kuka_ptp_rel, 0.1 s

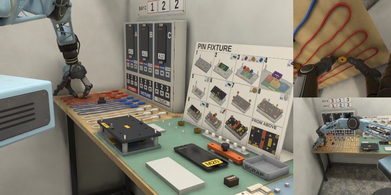R joints -28 78 20 39 -32 50 -57, 909 548 23, 30 8 -95, -25 97 0, 32, tips 0 -29 176, 30 125 156, 0 26 178, -30 125 156. Torso joints 516. Base. Camera -135 -482 350, 83 50 -23, 52 -85 0

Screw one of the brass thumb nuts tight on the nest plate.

GRIP(24.7)
SET_thumb({thumb_x 0.0, thumb_y 2.4, thumb_z 0.0})
SET_middle({middle_x 0.0, middle_y -2.5, middle_z 0.0})
